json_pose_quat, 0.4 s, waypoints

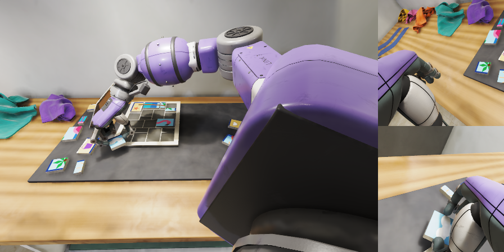R 521 -266 47, -14 9 -99, 41 91 2, 24, tips 16 20 106, 16 74 107, 6 44 65, -10 42 58. L 484 -32 206, 0 0 -100, -100 0 0, 96, tips 15 12 123, 21 -106 124, 4 -106 125, -13 -107 122. Base. Head -61 40. Camera 158 -74 404, 38 -67 -64, -87 -49 0
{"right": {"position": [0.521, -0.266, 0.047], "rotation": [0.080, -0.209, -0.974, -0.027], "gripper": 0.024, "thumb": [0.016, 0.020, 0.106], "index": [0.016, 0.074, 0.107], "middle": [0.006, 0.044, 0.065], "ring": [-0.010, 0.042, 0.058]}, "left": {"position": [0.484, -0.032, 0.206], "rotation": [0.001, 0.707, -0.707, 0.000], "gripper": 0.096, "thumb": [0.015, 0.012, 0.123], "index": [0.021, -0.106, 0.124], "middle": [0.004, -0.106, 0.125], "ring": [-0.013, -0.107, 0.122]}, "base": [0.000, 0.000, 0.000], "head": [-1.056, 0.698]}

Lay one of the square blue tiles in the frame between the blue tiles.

{"right": {"position": [0.508, -0.329, 0.048], "rotation": [0.072, -0.503, -0.859, -0.057], "gripper": 0.009, "thumb": [0.016, 0.023, 0.106], "index": [0.016, 0.071, 0.106], "middle": [0.006, 0.045, 0.065]}, "left": {"position": [0.484, -0.031, 0.206]}}
